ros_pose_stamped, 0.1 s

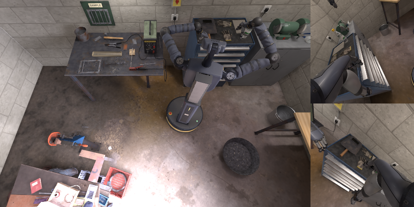R 490 -231 1274, 0 0 -100, 94 34 0, 96, tips 15 -12 123, 21 106 124, 4 106 125, -13 107 122, -28 104 102. L 483 64 1093, 0 0 -100, -43 90 0, 78, tips 15 -1 124, 21 -94 125, 4 -94 125, -12 -94 121, -28 -95 107. Base. Camera -859 154 2280, 39 13 -91, 30 -95 -1
right_pose: {position: {x: 0.4902, y: -0.2306, z: 1.2735}, orientation: {x: -0.575, y: -0.818, z: 0.000, w: 0.001}}
right_gripper: {position: 0.0960}
right_thumb: {thumb_x: 0.0149, thumb_y: -0.0120, thumb_z: 0.1231}
right_index: {index_x: 0.0211, index_y: 0.1056, index_z: 0.1242}
right_middle: {middle_x: 0.0039, middle_y: 0.1063, middle_z: 0.1253}
right_ring: {ring_x: -0.0125, ring_y: 0.1067, ring_z: 0.1216}
right_little: {little_x: -0.0282, little_y: 0.1044, little_z: 0.1022}
left_pose: {position: {x: 0.4826, y: 0.0636, z: 1.0934}, orientation: {x: 0.223, y: -0.975, z: -0.002, w: 0.000}}
left_gripper: {position: 0.0781}
left_thumb: {thumb_x: 0.0152, thumb_y: -0.0007, thumb_z: 0.1244}
left_index: {index_x: 0.0209, index_y: -0.0940, index_z: 0.1253}
left_middle: {middle_x: 0.0042, middle_y: -0.0937, middle_z: 0.1252}
left_ring: {ring_x: -0.0122, ring_y: -0.0938, ring_z: 0.1215}
left_little: {little_x: -0.0280, little_y: -0.0948, little_z: 0.1072}
base: {forward: 0.0000, left: 0.0000, turn_left: 0.000}

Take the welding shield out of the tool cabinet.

right_pose: {position: {x: 0.4896, y: -0.2303, z: 1.2740}, orientation: {x: -0.576, y: -0.817, z: 0.000, w: 0.000}}
left_pose: {position: {x: 0.4816, y: 0.0585, z: 1.0868}, orientation: {x: 0.213, y: -0.977, z: 0.001, w: 0.001}}
left_gripper: {position: 0.0778}
left_thumb: {thumb_x: 0.0153, thumb_y: -0.0001, thumb_z: 0.1243}
left_middle: {middle_x: 0.0041, middle_y: -0.0940, middle_z: 0.1252}
left_ring: {ring_x: -0.0123, ring_y: -0.0944, ring_z: 0.1215}
left_little: {little_x: -0.0280, little_y: -0.0947, little_z: 0.1073}
